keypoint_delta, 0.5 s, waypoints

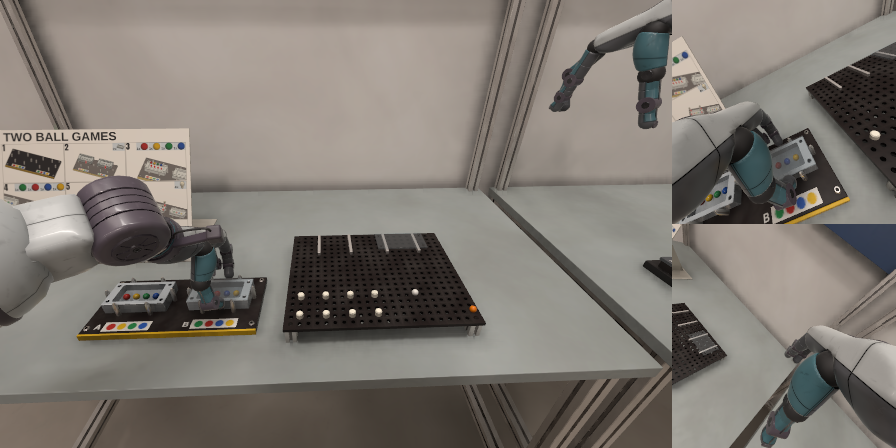R 455 110 566, 0 100 0, -39 0 92, 119, tips 21 -14 152, 30 130 154, 6 130 155. L -211 408 445, 13 99 1, 7 0 -100, 37, tips 21 -19 145, 22 -98 146, 9 -55 81. Base. Head -23 31. Camera 1248, 0 52 86, 100 0 0

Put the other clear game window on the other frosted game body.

R500500500500499499500500499t500500500 L525462510500500497500500506t501502500i499499500m500501511 B500500500
